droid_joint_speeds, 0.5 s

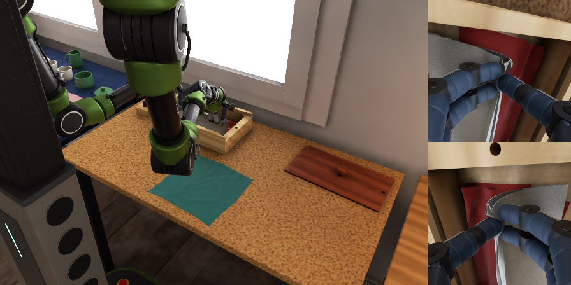R joints -26 10 83 -38 -40 -137, 636 -26 78, 38 0 -92, -92 0 -38, 0, tips 0 -6 143, 12 7 145, -12 7 146. L joints -7 4 91 -18 -35 -157, 636 179 77, 38 0 -93, 92 11 37, 0, tips 0 7 143, 12 -7 145, -12 -9 146. Torso joints 677. Base. Camera -377 -662 863, 67 44 -60, 55 -83 0

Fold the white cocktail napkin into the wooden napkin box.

[0.05, 0.18, -0.42, -0.25, 0.23, 0.27, 1.00, 0.000, 0.000, 0.000, 0.000, 0.000, 0.000, 0.000, 0.000, 0.000, 0.01, 0.17, -0.39, -0.17, 0.25, 0.19, 1.00, 0.000, 0.000, 0.000, 0.000, 0.000, 0.000, 0.000, 0.000, 0.000, 0.000, 0.000, 0.000, 0.000]
